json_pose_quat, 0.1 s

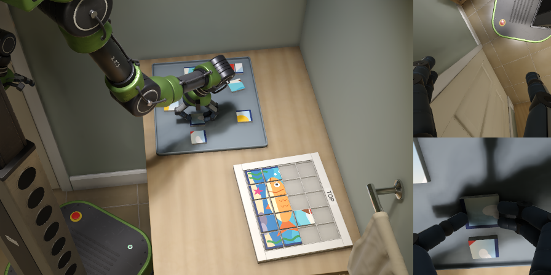R 449 -274 813, 0 0 -100, 59 -81 0, 38, tips 0 -27 129, 12 28 131, -12 28 131. L 157 226 914, 21 1 -98, -98 -5 -21, 126, tips 0 75 145, 12 -74 147, -12 -74 147. Base. Camera -559 -908 2253, 53 31 -79, 51 -86 0
{"right": {"position": [0.449, -0.274, 0.813], "rotation": [0.002, -0.951, -0.309, -0.002], "gripper": 0.038, "thumb": [0.000, -0.027, 0.129], "index": [0.012, 0.028, 0.131], "middle": [-0.012, 0.028, 0.131]}, "left": {"position": [0.157, 0.226, 0.914], "rotation": [0.077, -0.721, 0.685, -0.072], "gripper": 0.126, "thumb": [0.000, 0.075, 0.145], "index": [0.012, -0.074, 0.147], "middle": [-0.012, -0.074, 0.147]}, "base": [0.000, 0.000, 0.000]}

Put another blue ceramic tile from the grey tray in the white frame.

{"right": {"position": [0.446, -0.280, 0.836], "rotation": [-0.029, -0.947, -0.320, -0.027], "gripper": 0.023, "thumb": [0.000, -0.022, 0.127], "index": [0.012, 0.023, 0.130], "middle": [-0.012, 0.023, 0.129]}}
